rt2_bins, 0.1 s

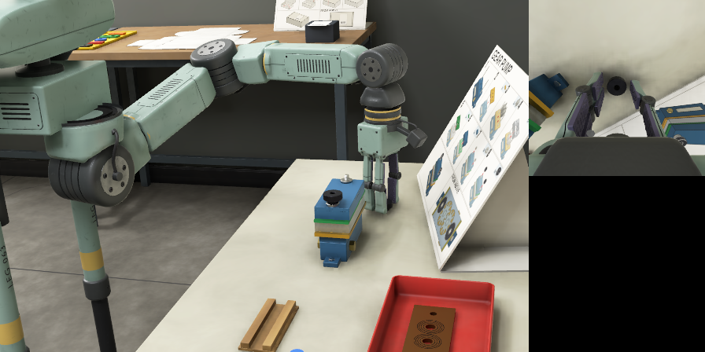R 693 219 884, 0 0 -100, 44 90 0, 42. Base. Camera 920 -1076 1406, -31 89 -34, 95 31 -7

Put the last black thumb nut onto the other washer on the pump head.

0 128 128 128 128 128 128 206 128 128 128
